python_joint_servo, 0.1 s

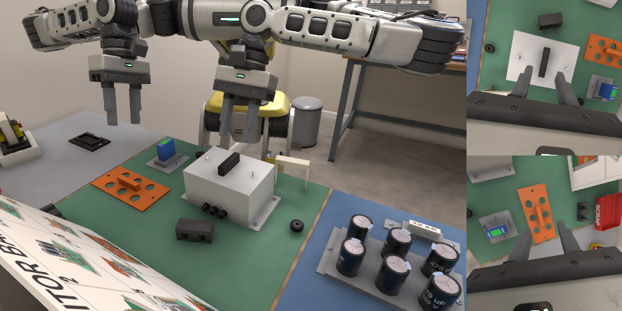R joints 83 55 -73 131 -106 93 3, 399 -176 163, 36 5 -93, 88 -33 33, 45. L joints 85 34 -81 128 -113 90 73, 395 60 150, 40 -13 -91, -32 -95 0, 40. Torso joints 388. Base. Camera 863 171 408, -82 -20 -54, -22 97 -2
right.servo_j([1.442, 0.960, -1.275, 2.290, -1.847, 1.616, 0.046])
right.gripper.move(0.045)
left.servo_j([1.489, 0.601, -1.410, 2.227, -1.971, 1.577, 1.267])
left.gripper.move(0.040)
torso.move(0.388)
base.move(0.000, 0.000, 0.000)

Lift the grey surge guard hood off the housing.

right.servo_j([1.442, 0.959, -1.276, 2.290, -1.848, 1.617, 0.043])
left.servo_j([1.474, 0.602, -1.422, 2.216, -1.993, 1.563, 1.259])
left.gripper.move(0.030)
